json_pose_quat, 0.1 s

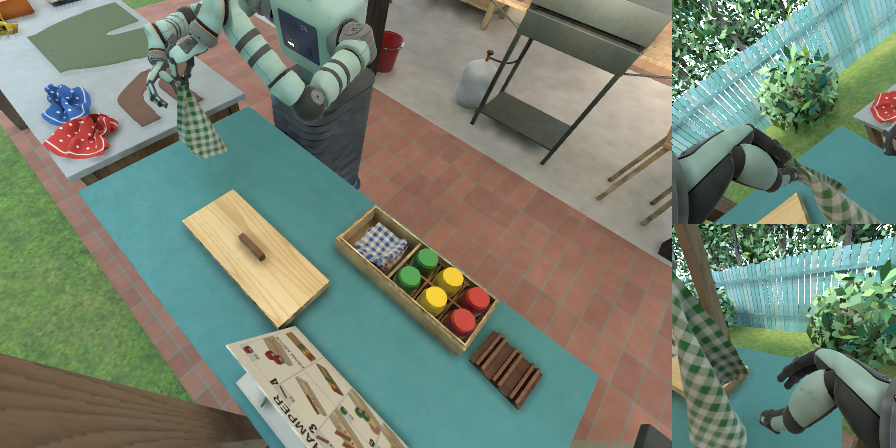R 564 -105 1006, -4 75 -66, 100 6 0, 39, tips 13 13 104, 18 65 105, 3 65 105. L 571 58 1152, 14 -21 -97, -99 0 -14, 0, tips 13 -35 104, 19 -45 105, 3 -40 104. Base. Camera 883 836 1646, -44 -33 -83, -68 73 7
{"right": {"position": [0.564, -0.105, 1.006], "rotation": [0.299, -0.624, -0.664, -0.284], "gripper": 0.039, "thumb": [0.013, 0.013, 0.104], "index": [0.018, 0.065, 0.105], "middle": [0.003, 0.065, 0.105]}, "left": {"position": [0.571, 0.058, 1.152], "rotation": [0.022, 0.697, -0.706, 0.124], "gripper": 0.000, "thumb": [0.013, -0.035, 0.104], "index": [0.019, -0.045, 0.105], "middle": [0.003, -0.040, 0.104]}, "base": [0.000, 0.000, 0.000]}

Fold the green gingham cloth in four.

{"right": {"position": [0.565, -0.103, 1.006], "thumb": [0.012, 0.013, 0.105]}, "left": {"position": [0.570, 0.059, 1.152], "thumb": [0.014, -0.046, 0.100], "index": [0.017, -0.037, 0.102], "middle": [0.004, -0.038, 0.103]}}
